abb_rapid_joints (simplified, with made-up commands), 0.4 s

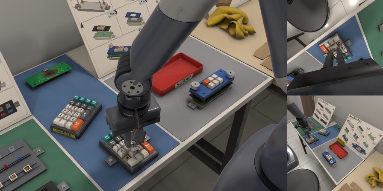R joints -24 38 113 -13 25 60, 394 124 869, 11 -6 -99, 42 91 -1, 14. Torso joints 539. Base. Camera 28 508 1477, 49 -57 -66, -76 -65 0
MoveAbsJ [-23.7,38.2,113.0,-13.2,24.9,60.1], v10, fine, tool0;
g_MoveTo 14.1;
Set_torso [539.5];
Set_base [0.0,0.0,0.0];

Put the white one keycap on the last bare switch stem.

MoveAbsJ [-25.4,38.8,111.4,-9.2,24.5,41.0], v60, fine, tool0;
g_MoveTo 9.6;
Set_base [0.0,-0.1,0.0];
